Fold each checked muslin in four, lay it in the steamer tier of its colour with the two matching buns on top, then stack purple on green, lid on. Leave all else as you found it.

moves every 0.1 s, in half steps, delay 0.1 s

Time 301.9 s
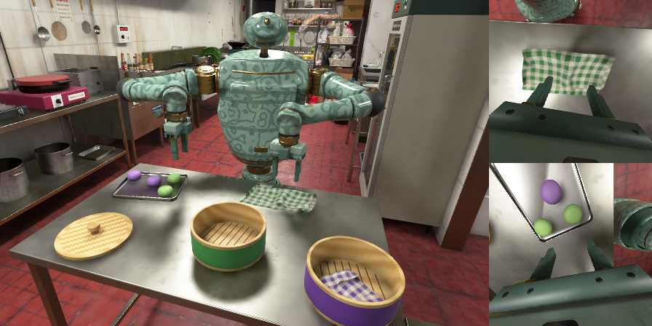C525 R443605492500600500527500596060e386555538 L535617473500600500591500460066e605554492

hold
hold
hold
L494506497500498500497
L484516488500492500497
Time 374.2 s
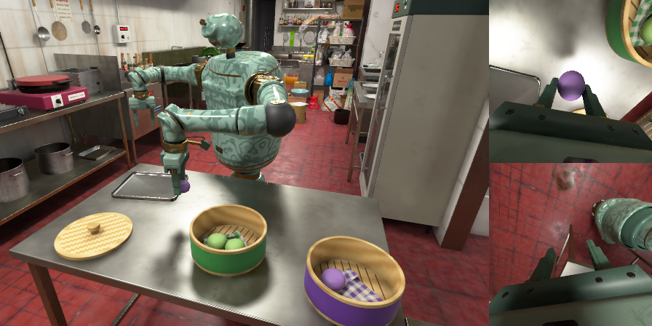C525 R382605580500600500594500533060e387556652 L453612441499600500495500400046e522552432

L577490430
L574494430
L574496430500502500500
L574496430
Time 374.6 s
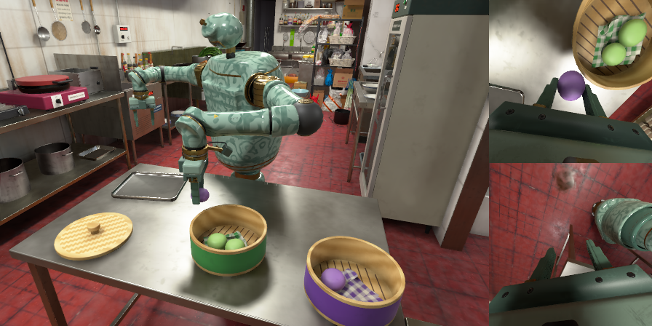C525 R382605580500600500594500533060e387556652 L471610424499600500494500400046e543552435

L574494430
L574494430
L576492429499502499500
L574492430
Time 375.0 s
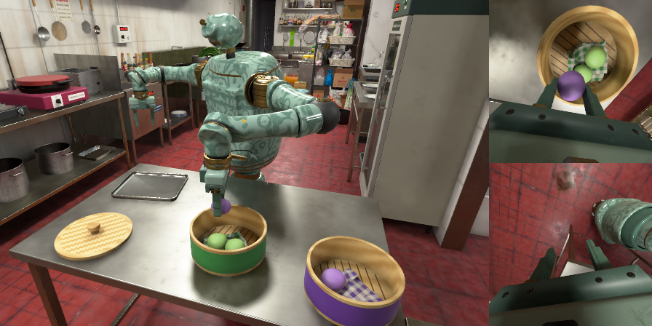C525 R382605580500600500594500533060e387556652 L488609409499600500493500400046e554551439

L576494429
L576494429
L574492430
L570492434500502500500
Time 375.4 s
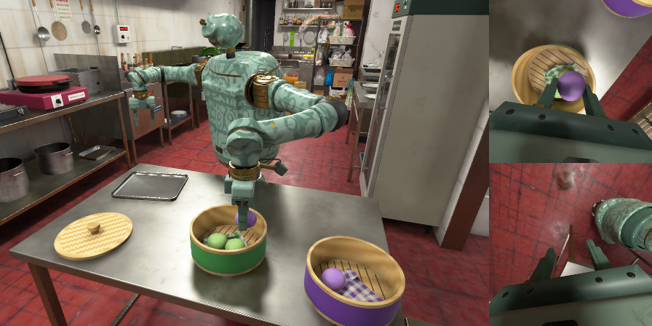C525 R382605580500600500594500533060e387556652 L504608393500600501492501400046e558551441

L558494448
L540496464
L519496480
L505498493
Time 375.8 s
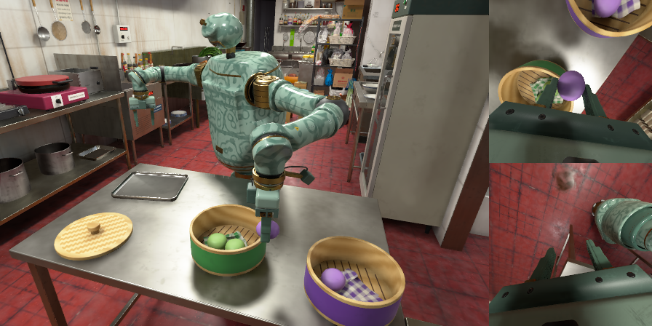C525 R382605580500600500594500533060e387556652 L514607384500600501491501400046e558551441

hold
hold
hold
hold
B500503503
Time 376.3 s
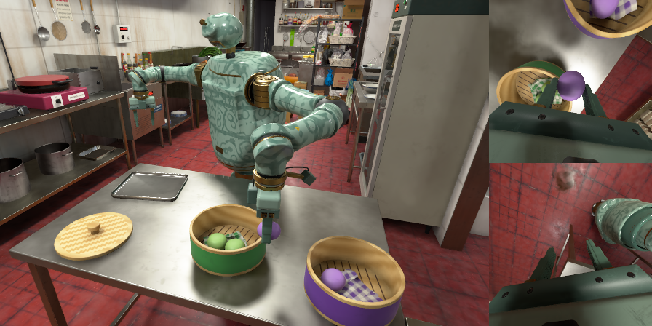C525 R382605580500600500594500533060e387556652 L514607384500600501491501400046e558551441

B499512510
B498524520
B497534529
B497540535
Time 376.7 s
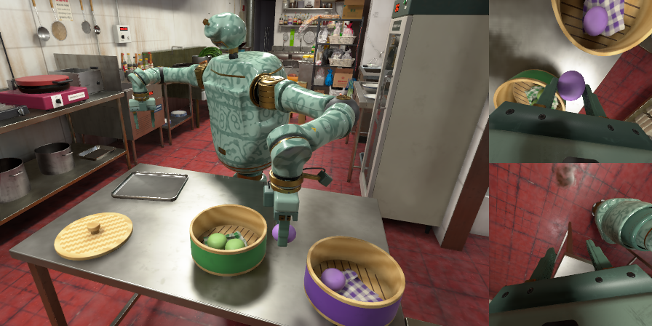C525 R388605566500600500592500539060e389556638 L530607378500600501497501400046e571551437

B496542537
B496539534
B497533529
B499523520
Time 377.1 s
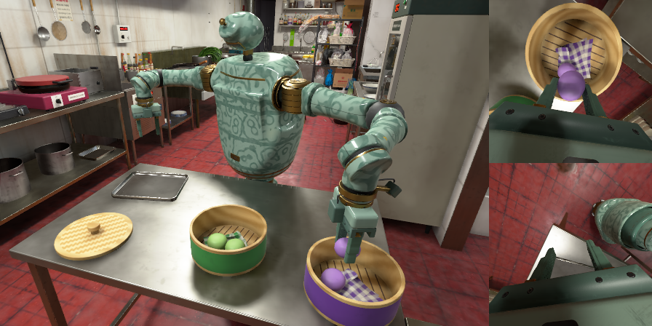C525 R400605540500600500588500548060e394556613 L561607368499600501507501400046e596551432

B499511510
L496496504499500499500
hold
hold
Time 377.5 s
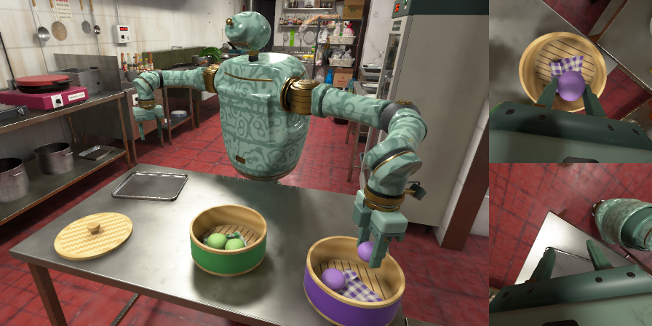C525 R402605537500600500587500549060e395556609 L566607368500600500509500400046e600551431

hold
hold
hold
L501514501
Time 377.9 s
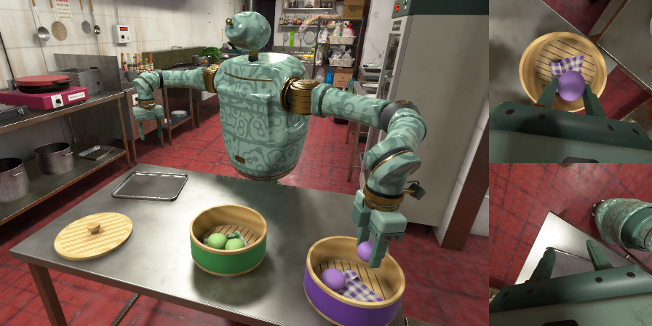C525 R402605537500600500587500549060e395556609 L566607368500600500509500400046e600551431

L503534500
L504554499
L503566500
L503560500
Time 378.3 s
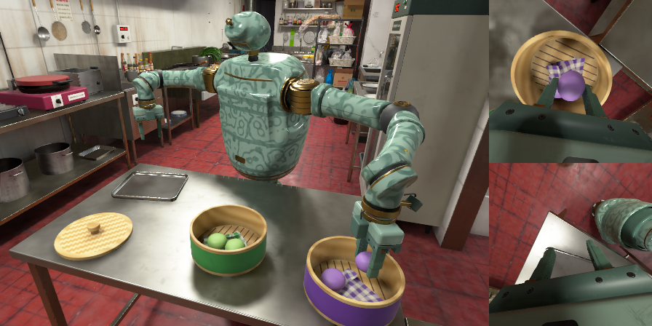C525 R402605537500600500587500549060e395556609 L566618367500600501509501400046e599552431

L503548500
L503540500
L501534501
L501532501
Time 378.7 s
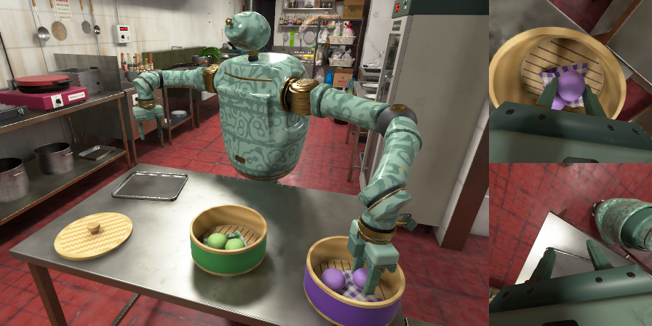C525 R402605537500600500587500549060e395556609 L567628367500600501509501400046e598554430

L500528500499500499522
L501516501
L503504500499500501500
hold
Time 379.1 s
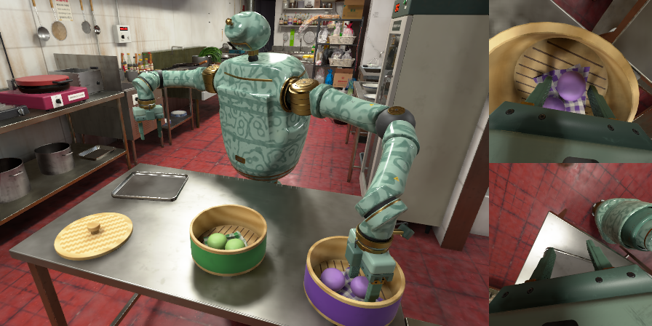C525 R402605537500600500587500549060e395556609 L567632367500600500509500400068e597554429

hold
hold
hold
hold
L501478501
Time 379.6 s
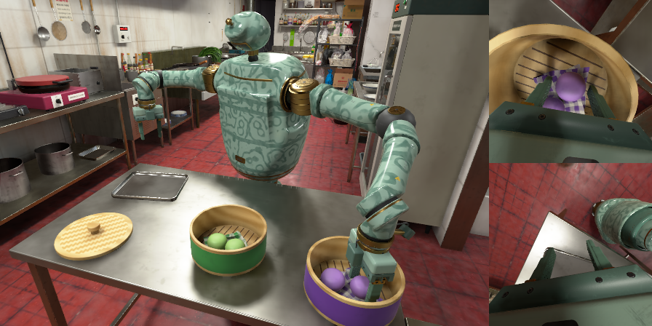C525 R402605537500600500587500549060e395556609 L567632367500600500509500400068e597554429

L500454503
L495428510
L490414522501498499470
L481424547501492499500
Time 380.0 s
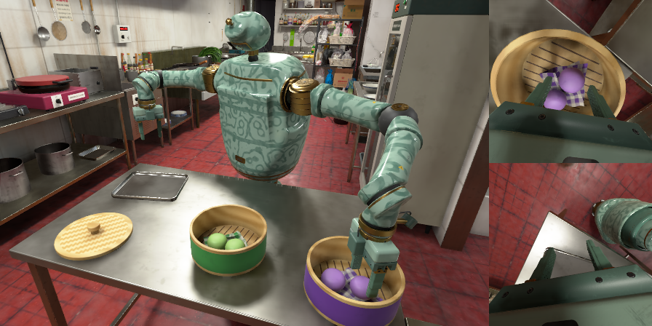C525 R402605537500600500587500549060e395556609 L566620369500600499509499400065e601552432

L468444572503486500500
L463464587503482500500
L462478589503482500500
L468486575501486499500e522498521
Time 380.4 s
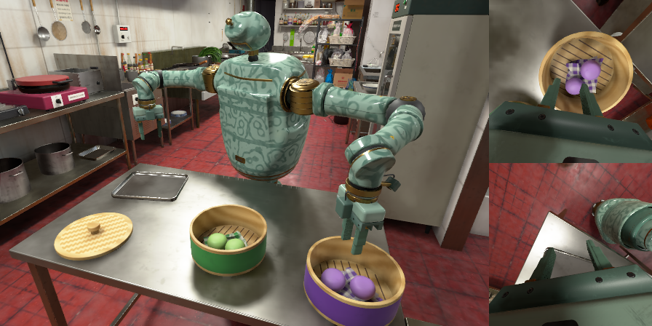C525 R402605537500600500587500549060e395556609 L559609384500600500520500402038e608548439

L477490556501490499500e513502515
L487494531
hold
hold
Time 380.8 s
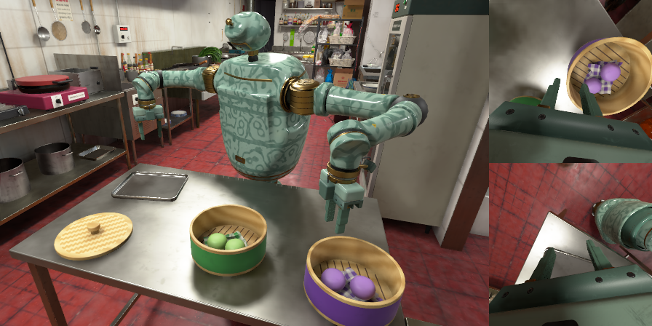C525 R402605537500600500587500549060e394556609 L555607394501600500526499403038e610549441

L500502500501500501500
hold
hold
L499516501
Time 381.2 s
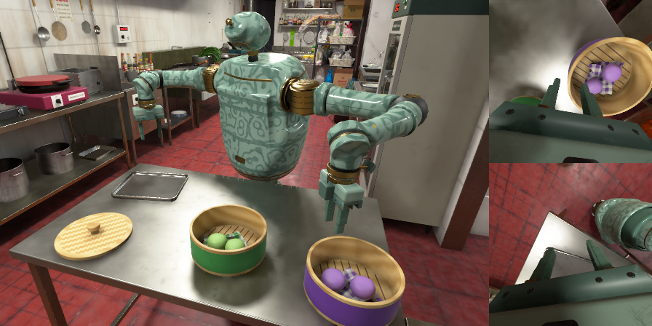C525 R402605537500600500587500549060e394556609 L555608394500600500526500403038e610549441

L497534503
L497542503
L499544501
L499540501
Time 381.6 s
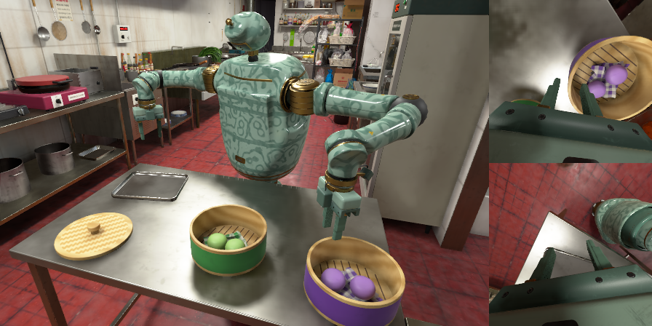C525 R402605537500600500587500549060e394556609 L555615394500600501526501403038e609549440

L499538501
L500534500
L500530500
L501518501
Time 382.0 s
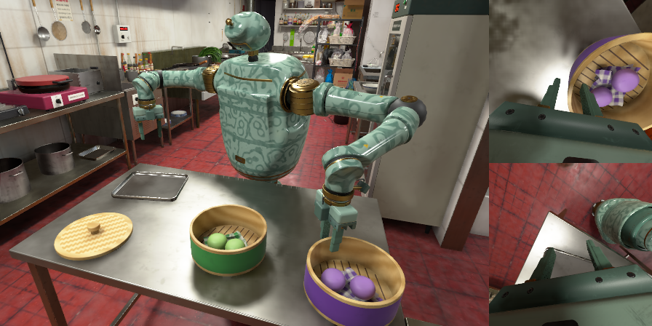C525 R402605537500600500587500549060e394556609 L554623394500600501525501403038e608550439

hold
hold
L500498500499500501462
hold
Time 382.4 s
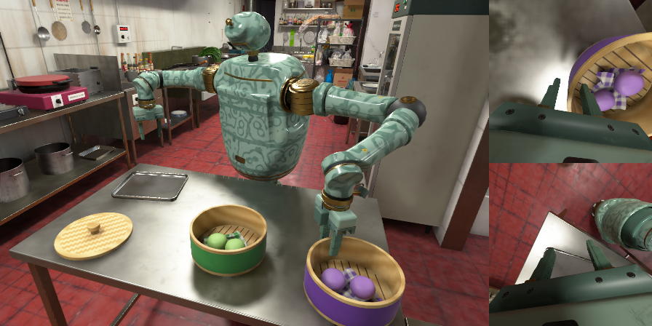C525 R402605537500600500587500549060e394556609 L554625394500600500525500403037e608550439

hold
hold
hold
hold
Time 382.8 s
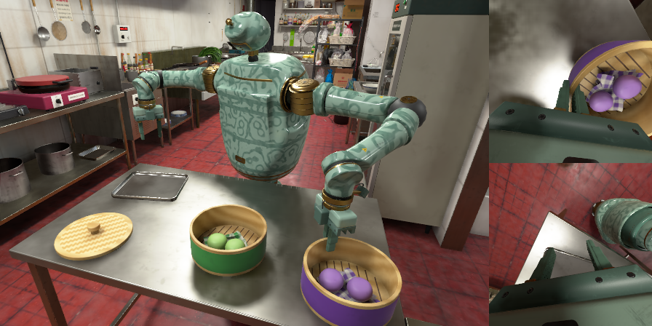C525 R402605537500600500587500549060e394556609 L554625394500600499526499403007e608550439

hold
hold
hold
L500476500
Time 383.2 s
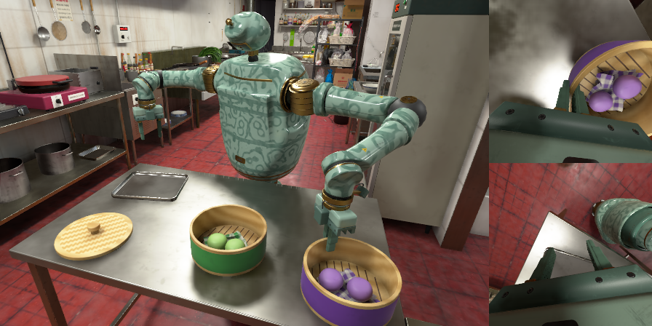C525 R402605537500600500587500549060e394556609 L554625394500600499526499403006e608550439

L499452501
L492430500
L480416502
L459424505
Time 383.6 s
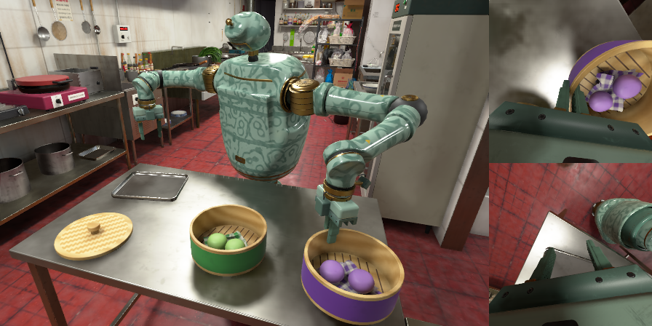C525 R402605537500600500587500549060e394556609 L553614394500600501526501403006e608549439

L437438505
L425456506
L418466507
L415474510
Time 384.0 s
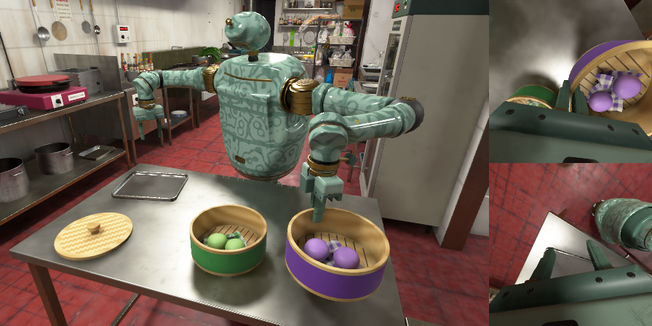C525 R402605537500600500587500549060e394556609 L540602395500600501526501403006e600550431

L413478511e438504456
L413484511500500500500e433502458
L412490510497502500500e430502461
L412496510497502500500e428502465
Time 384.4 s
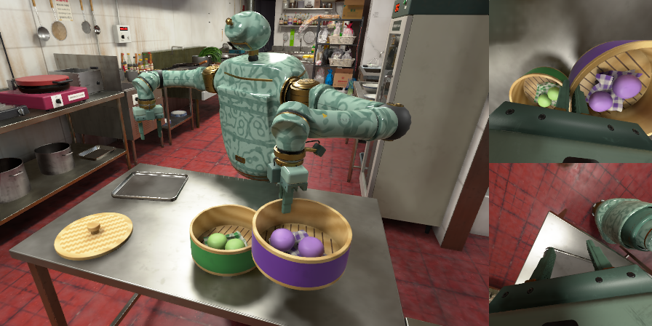C525 R402605537500600500587500549060e395556609 L520599398500600502526502403006e585551422

L412496510
L413496511
L416496511
L427496509
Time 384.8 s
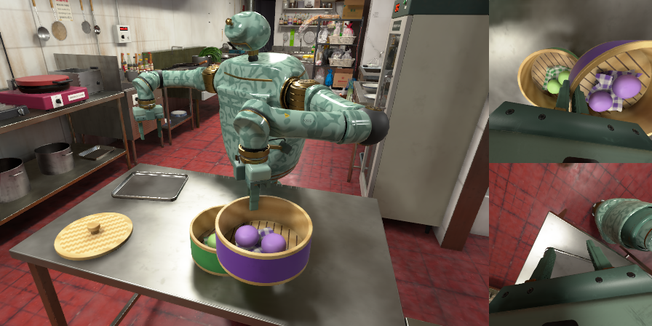C525 R402605537500600500587500549060e395556609 L501599400500600501525501403006e569552416

L444496507
L471496504
L493498501
hold
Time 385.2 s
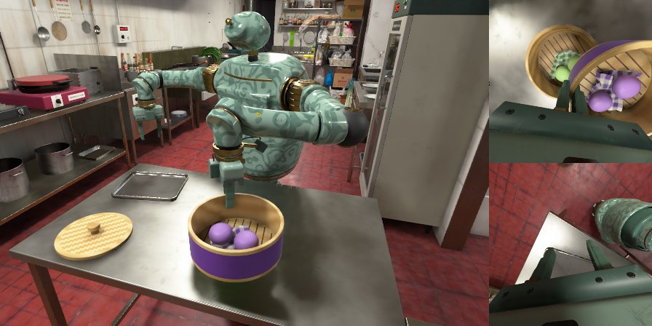C525 R402605537500600500587500549060e395556609 L491598401500600501525501403006e562552415

hold
hold
L498496521
L492498545
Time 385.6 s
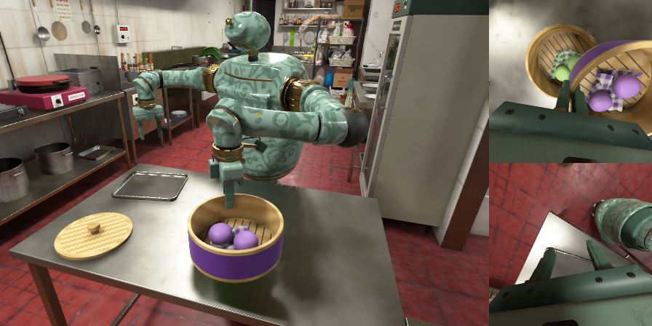C525 R402605537500600500587500549060e395556609 L491599401500600501525501403006e562552415

L488498562
L487498569499500499500
L485498570
L485500570
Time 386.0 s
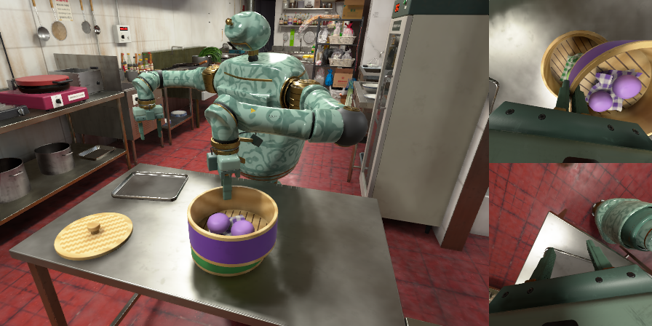C525 R402605537500600500587500549060e395556609 L488599415500600501526501403006e560551415

L488500567
L488502562
L492508539
L496514520
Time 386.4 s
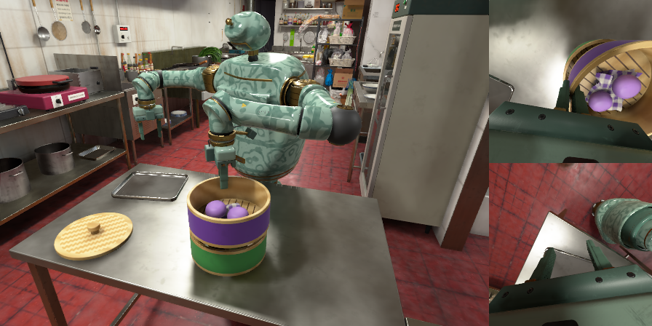C525 R402605537500600500587500549060e395556609 L485600428500600501525501403006e556551414

L500516506497500500500
L501516501
L501518501
L501516501
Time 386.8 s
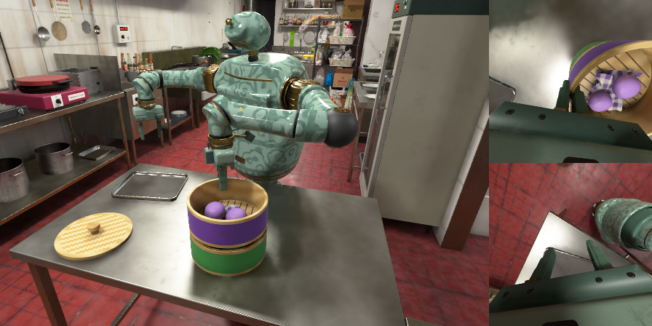C525 R402605537500600500587500549060e395556609 L485604430500600501525501403006e556553414

L501508499
L501504499501500499529
hold
L501502501
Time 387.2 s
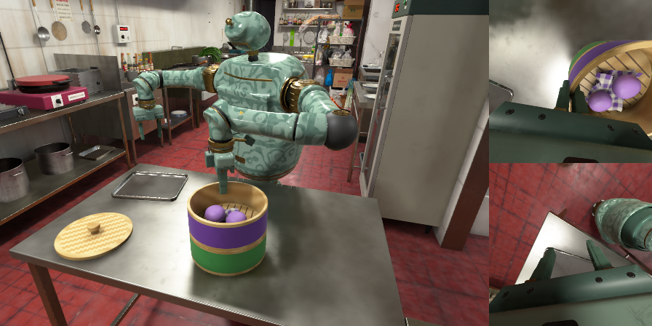C525 R402605537500600500587500549060e395556609 L485606430500600500525500403021e556554414

hold
hold
hold
hold
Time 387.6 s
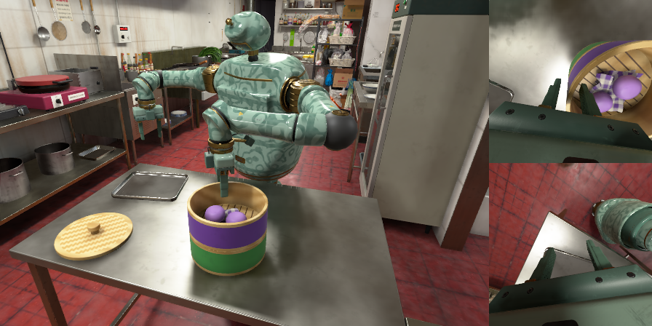C525 R402605537500600500587500549060e395556609 L485606430500600501525500403035e555554414

L500480500
L506458500
L524444500
L548442500
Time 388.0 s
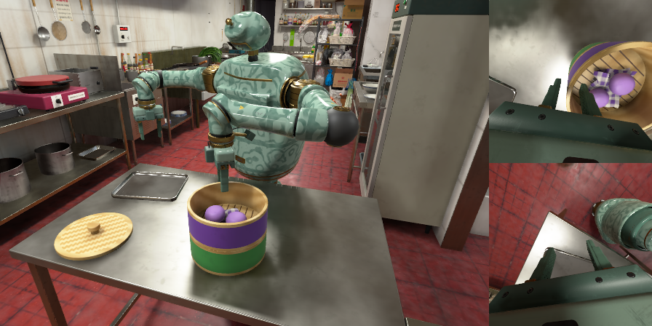C525 R402605537500600500587500549060e395556609 L487599430500600500525500403035e558550414

L572462499
L588484499500500500500
L577498498
L554500500500500500500
